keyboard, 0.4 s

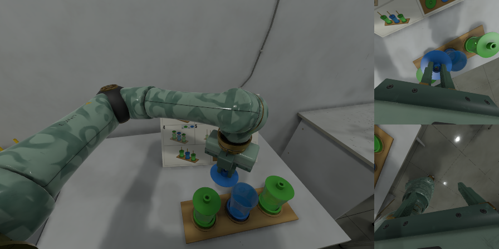R 399 306 -45, 2 100 0, 87 -2 -49, 102. L 106 352 253, 5 99 11, 86 2 -51, 19. Base. Head 27 37. Camera 541, 0 60 80, 100 0 0

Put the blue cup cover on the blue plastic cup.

L> d58 r5 s20 e1 x10
